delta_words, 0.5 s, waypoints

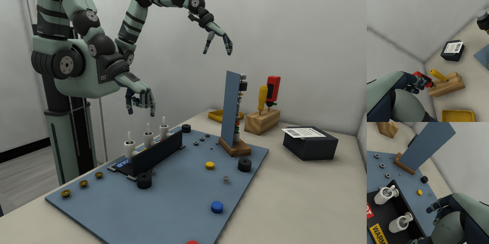R -120 192 602, 2 100 0, 95 -2 -31, 37, tips 13 7 104, 13 76 105, 5 37 63, -8 34 55. L 138 33 928, 0 100 0, -96 0 27, 81, tips 13 10 103, 18 -89 104, 3 -89 105, -11 -90 102. Base. Camera 352, 1 34 94, 100 -2 0

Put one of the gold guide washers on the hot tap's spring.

R left 73 down 27 near 88 tipnear 1 cw 2 tipright 2 close 9t500504500i500491500m501500500r500500500 L right 1 tipaway 0 B500500500
